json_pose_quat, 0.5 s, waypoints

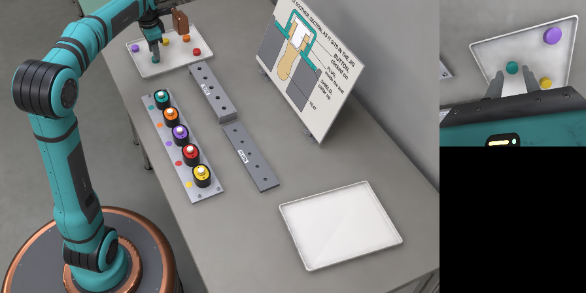R 321 571 892, 1 0 -100, -27 96 0, 40. Camera 407 -778 2003, 6 63 -78, 99 -13 -4
{"arm": {"position": [0.321, 0.571, 0.892], "rotation": [0.003, -0.138, 0.990, 0.000], "gripper": 0.040}}

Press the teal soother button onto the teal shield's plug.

{"arm": {"position": [0.320, 0.570, 0.871], "rotation": [0.003, -0.138, 0.990, 0.001]}}
